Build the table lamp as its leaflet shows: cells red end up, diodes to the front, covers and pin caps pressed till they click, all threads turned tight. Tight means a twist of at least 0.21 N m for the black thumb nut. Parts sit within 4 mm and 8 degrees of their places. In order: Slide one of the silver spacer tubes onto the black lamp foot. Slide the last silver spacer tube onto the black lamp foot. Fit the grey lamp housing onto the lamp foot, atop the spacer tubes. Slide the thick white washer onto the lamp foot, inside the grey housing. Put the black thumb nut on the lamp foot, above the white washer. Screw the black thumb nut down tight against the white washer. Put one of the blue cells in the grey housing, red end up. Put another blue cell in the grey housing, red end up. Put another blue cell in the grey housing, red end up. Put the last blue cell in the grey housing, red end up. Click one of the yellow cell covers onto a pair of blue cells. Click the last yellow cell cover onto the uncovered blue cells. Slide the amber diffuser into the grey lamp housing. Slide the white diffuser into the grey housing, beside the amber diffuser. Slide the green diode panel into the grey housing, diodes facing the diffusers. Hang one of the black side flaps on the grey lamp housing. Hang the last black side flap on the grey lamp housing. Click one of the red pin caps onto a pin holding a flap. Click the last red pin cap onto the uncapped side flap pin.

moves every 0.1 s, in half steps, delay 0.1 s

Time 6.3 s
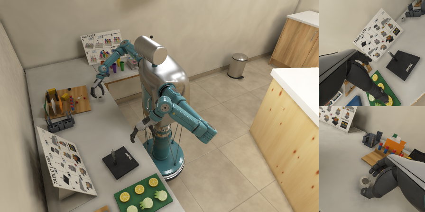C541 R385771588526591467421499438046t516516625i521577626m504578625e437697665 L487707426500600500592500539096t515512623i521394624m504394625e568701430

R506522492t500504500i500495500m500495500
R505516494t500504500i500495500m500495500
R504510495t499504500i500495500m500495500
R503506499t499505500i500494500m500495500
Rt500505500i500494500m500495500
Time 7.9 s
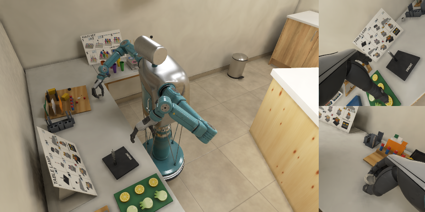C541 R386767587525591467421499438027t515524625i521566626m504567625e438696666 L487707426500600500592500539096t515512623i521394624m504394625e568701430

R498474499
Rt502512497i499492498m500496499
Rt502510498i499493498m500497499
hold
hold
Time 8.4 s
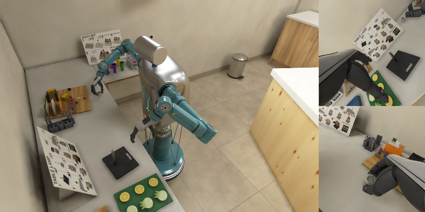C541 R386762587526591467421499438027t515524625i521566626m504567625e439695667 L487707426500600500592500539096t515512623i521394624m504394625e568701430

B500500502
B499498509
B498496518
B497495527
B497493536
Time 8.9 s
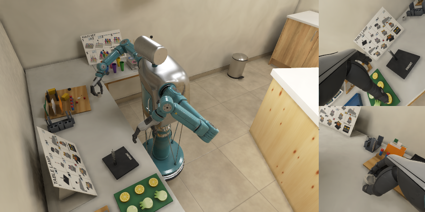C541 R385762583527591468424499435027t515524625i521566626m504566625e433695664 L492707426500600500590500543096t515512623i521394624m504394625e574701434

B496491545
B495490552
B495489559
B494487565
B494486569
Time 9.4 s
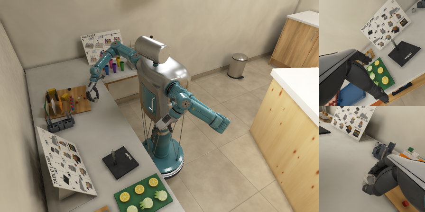C541 R381762562533591474438500421027t515524625i521566626m504566625e411695651 L518707430500600500580500560096t515512623i521394624m504394625e598701455

B494485573
B493485576
B493485578
B493485578
B494485578
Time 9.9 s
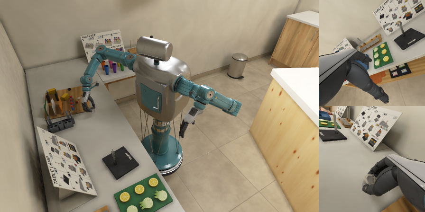C541 R384762531539591484464500407027t515524625i521566626m504566625e387695625 L553707445500600500559500581096t515512623i521394624m504394625e622701493

B494485576
R500500500 B494485572
B494486568
B494488564
B495489558
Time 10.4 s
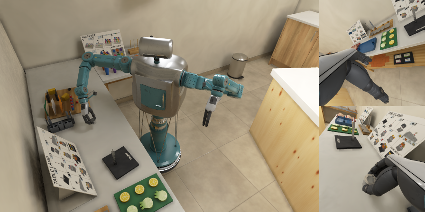C541 R395762504542591496491500400027t515524625i521566626m504566625e372695595 L581706468500600500534500594096t515512623i521394624m504394625e634701533

Rt500511498m501497499 B495490550
B496492543
B497494535
B498495526
B498496516
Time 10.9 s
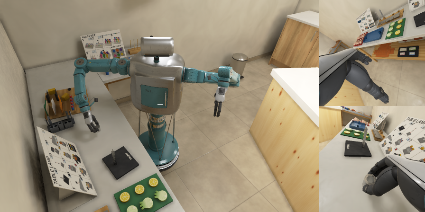C541 R405762489542591503509500400027t514524625i521566625m504567625e367695576 L595707486500600500517500598096t515512623i521394624m504394625e636701556

B499498507
hold
hold
hold
hold
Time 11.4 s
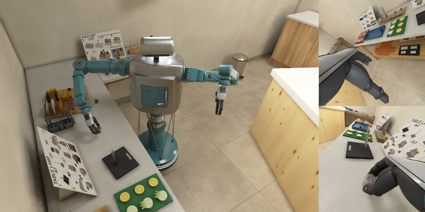C541 R406762487542591504511500401027t514524625i521566625m505567625e367695575 L596707488500600500515500599096t515512623i521394624m504394625e636701558

R507492490500504500500
R516482474500510500500
R527472459500514500500
R534462449500520500500
R546452433500526500500t502511498
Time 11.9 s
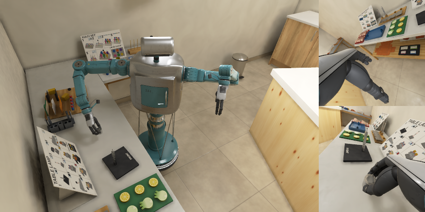C541 R410758481542591501503500400027t514524625i521566625m505567625e367696570 L596707488500600500515500599096t515512623i521394624m504394625e636701558

R554442419500532500500
R558436410500534500500t503513497i500492498
R561434407498536499500t502514497i500491498m500496499
R562434405498538499500t502515496m500496498
R561434407498538499500e547490385
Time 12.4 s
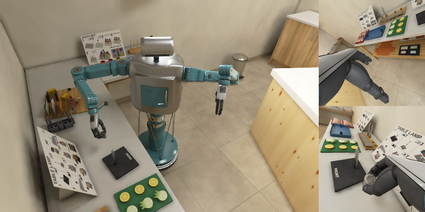C541 R426741455540591487470500404027t515524625i522566626m504567625e372698545 L596707488500600500515500599096t515512623i521394624m504394625e636701558

R559438413500534500500i499490497m500495498e556480389
R556444420500532500500
R549456430500528500500
R540470441500524500500
R528496458498516499500
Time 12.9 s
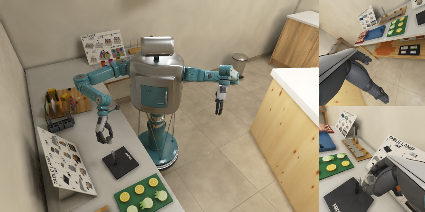C541 R439728436536591478447500415027t515524624i521566626m504566625e387694520 L596707488500600500515500599096t515512623i521394624m504394625e636701558

R519516473498510499500
R508528488t502512498i499492498m500496499
R502524496t501510498i499493498m500497499
R499516502
R499506502
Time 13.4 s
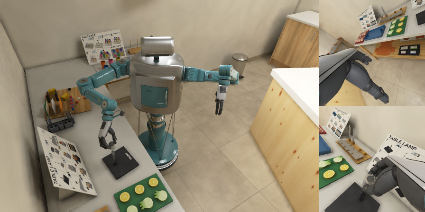C541 R442732431535590475442500419027t515524624i521566626m504566625e390696517 L596707488500600500515500599096t515512623i521394624m504394625e636701558

hold
hold
R500502500
R500506500
R501510498501500503500
R499512497
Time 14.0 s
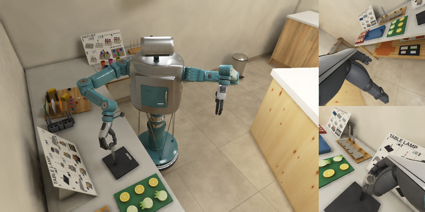C541 R442734431534591475442500419027t515524624i521566626m504566625e390697517 L596707488500600500515500599096t515512623i521394624m504394625e636701558

R501512498
R501510498
R501510498
R500512500
R500512500502500501500e501498498
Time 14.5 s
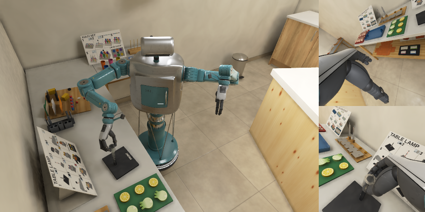C541 R442737430534591476442500419027t515524624i521566626m504566625e391698517 L596707488500600500515500599096t515512623i521394624m504394625e636701558

R498512499e501496498
R501510498
R500510500
R500512500
R500510500
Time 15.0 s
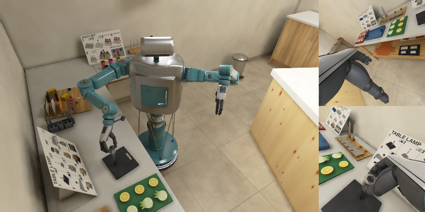C541 R442740430533591476442500419027t515524624i521566626m504566625e391698517 L596707488500600500515500599096t515512623i521394624m504394625e636701558

R500506500
hold
hold
R500514500
R500532500
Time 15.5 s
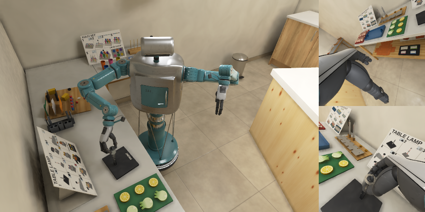C541 R442742430533591476442500419027t515524624i521566626m504566625e391699517 L596707488500600500515500599096t515512623i521394624m504394625e636701558

R500554500
R500570500
R500578500498500499500
R500576500e508534501
R500574500e508528501
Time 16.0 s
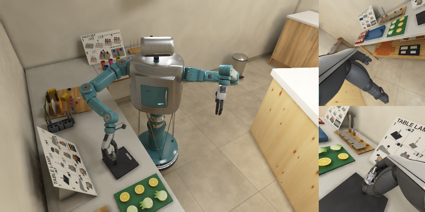C541 R442760430534591476442500419027t515524624i521566626m504566625e392708517 L596707488500600500515500599096t515512623i521394624m504394625e636701558

R500568500
R500552500
R499534502
R499516502
hold
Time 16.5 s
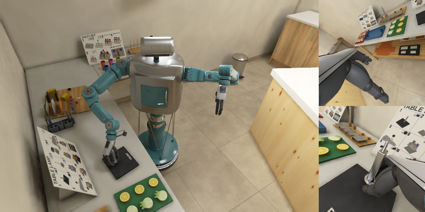C541 R442772430534591476442500419027t515524624i521566625m504566625e394714518 L596707488500600500515500599096t515512623i521394624m504394625e636701558

hold
Rt500508499i500495499m500498500
R498498499t500503500i500498500m500499500
R498496499t500499500i500501500m500501500
R500494500t500499500i500501500m500501500
R501482498t500498500i500502500m500502500
R500468500t500498500i500502500m500503500
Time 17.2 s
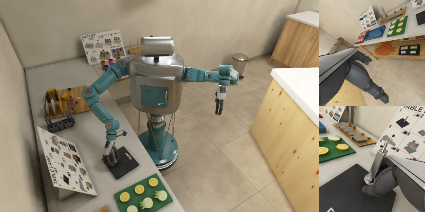C541 R442770430534591475442500419031t515521625i521568626m504568625e394713518 L596707488500600500515500599096t515512623i521394624m504394625e636701558

R495454506t500495500i500507500m500507500
R486446516t500490500i500512500m500511500
R464452536500504500500t500490500i500513500m500512500e457468531
R438468560500506500500m500509500
R417482581500506500500
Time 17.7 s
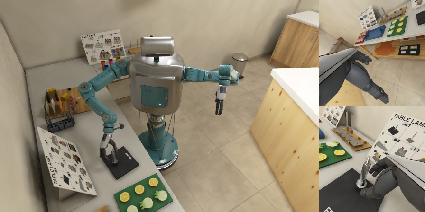C541 R434758437533591474440499420055t515511625i521582626m504581625e385706525 L596707488500600500515500599096t515512623i521394624m504394625e636701558

R406492592502508501500
R402498596502508501500
R400498595501508498500
R394498590501508498500
R388498583500508500500
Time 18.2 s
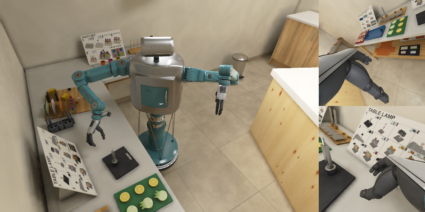C541 R405757464531591471433499425058t515510625i521583626m504583625e369701555 L596707488500600500515500599096t515512623i521394624m504394625e636701558

R384498573500508500500
R381498565503508499500
R374498555503508499500
R369498547500508500500
R366496534500510500500
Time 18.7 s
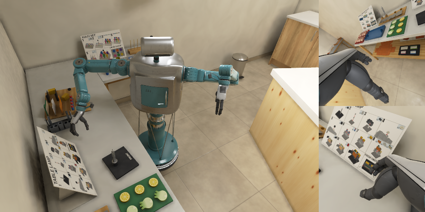C541 R376756479529591470429500430058t515510625i521583626m504583625e367693580 L596707488500600500515500599096t515512623i521394624m504394625e636701558

R366496525500510500500
R364500520500508500500
R366502516500508500500
R375510514500508500500
R389520512499508502500
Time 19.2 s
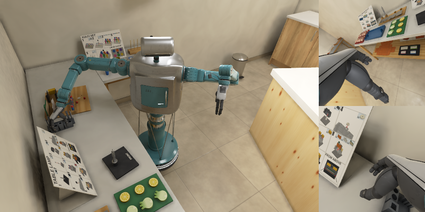C541 R341756484528590468423500436058t515510625i521583626m504583625e367691582 L596707488500600500515500599096t515512623i521394624m504394625e636701558

R413532509
R438540505499504502500
R465538504
R485532504
R496518500
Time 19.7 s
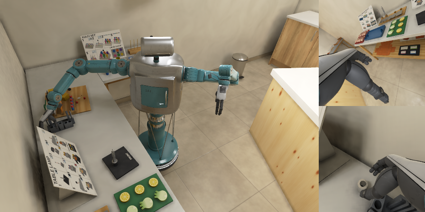C541 R326765486526590466422499438058t515510625i521583626m504583625e367696576 L596707488500600500515500599096t515512623i521394624m504394625e636701558

hold
hold
hold
hold
R503510497501500498500t500503500i500498500m500497500
R508520493t500505500i500496500m500495500
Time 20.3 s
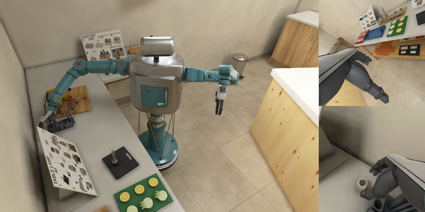C541 R326766486526591466421499438058t515510625i521583626m504583625e367696575 L596707488500600500515500599096t515512623i521394624m504394625e636701558

R509526489m500495500
R509528489502500501500t500505500i500495500m500495500
R509526491t500504500i500494500m500495500
R508524493t500504500i500494500m500495500
R504518495t500504500i500493500m500495500
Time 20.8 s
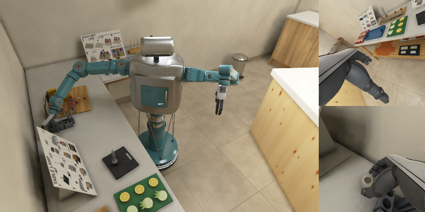C541 R328773483526591467421500438044t515517625i521576626m504575625e367699571 L596707488500600500515500599096t515512623i521394624m504394625e636701558

R504512495t500505500i500493500m500495500
Rt500505500i500493500m500495500
Rt500505500i500493500m500495500
Rt500506500i500493500m500495500
Rt500501500i500498500m500495500
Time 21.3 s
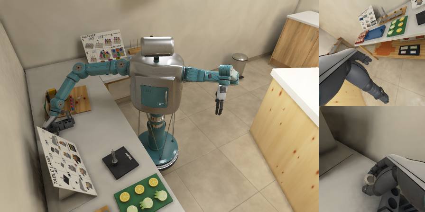C541 R329775483526591467421501438030t515522625i521566626m504568626e367700570 L596707488500600500515500599096t515512623i521394624m504394625e636701558

Rt500503499i500496499m500499500
Rt500508498i500494498m500499499
Rt501514497i500491497m500498498
R500492500t501517496i499489497m500496498
R500478500
